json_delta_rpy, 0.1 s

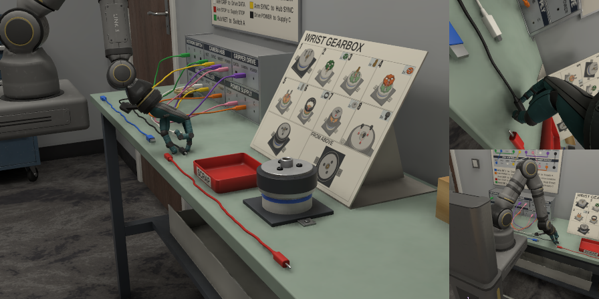R 357 -228 813, 3 -37 -93, 100 0 4, 10, tips 12 23 104, 13 55 105, 6 37 62. Base. Camera -45 -1523 1224, 35 89 -30, 93 -38 -4

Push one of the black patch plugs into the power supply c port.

{"arm": {"position": {"x": -0.5, "y": -0.3, "z": -0.1}, "grip": 0.06}}
